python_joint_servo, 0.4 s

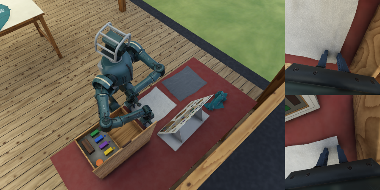R joints 91 52 -100 112 87 -82 -100, 423 -218 13, 1 0 -100, -35 -94 0, 28. L joints 91 -16 -98 98 -91 81 94, 244 -154 14, 1 0 -100, -34 -94 0, 28. Torso joints 289. Base. Camera 803 -847 1485, -31 48 -82, 86 50 -3
right.servo_j([1.595, 0.915, -1.741, 1.951, 1.523, -1.423, -1.743])
right.gripper.move(0.028)
left.servo_j([1.587, -0.272, -1.714, 1.711, -1.582, 1.421, 1.636])
left.gripper.move(0.028)
torso.move(0.289)
base.move(0.000, 0.000, 0.000)

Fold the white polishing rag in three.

right.servo_j([1.588, 0.905, -1.741, 1.939, 1.527, -1.419, -1.744])
right.gripper.move(0.017)
left.servo_j([1.584, -0.266, -1.718, 1.712, -1.578, 1.421, 1.629])
left.gripper.move(0.018)
